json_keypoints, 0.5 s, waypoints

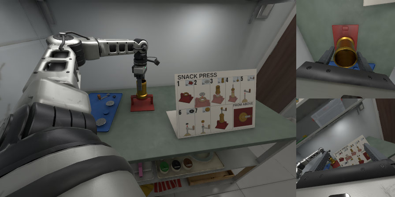R 407 -124 1218, 68 73 -7, 68 -67 -31, 110. L 421 513 930, 0 0 -100, -77 -64 0, 69. Base. Head 50 36. Camera 96 67 1232, 52 62 -59, 76 -64 0
{"right": {"points": [325.3, -211.7, 1226.5, 362.7, -80.9, 1237.9, 451.3, -167.4, 1198.2]}, "left": {"points": [421.6, 513.3, 1049.8, 387.3, 484.9, 929.9, 455.4, 541.7, 929.8]}, "base": [0.0, 0.0, 0.000], "head": [0.871, 0.627]}

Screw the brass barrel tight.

{"right": {"points": [325.3, -211.8, 1226.5, 362.6, -81.1, 1238.0, 451.2, -167.5, 1198.3]}, "left": {"points": [421.4, 513.7, 1049.6, 432.0, 470.3, 929.7, 410.5, 556.4, 929.5]}, "head": [0.868, 0.627]}
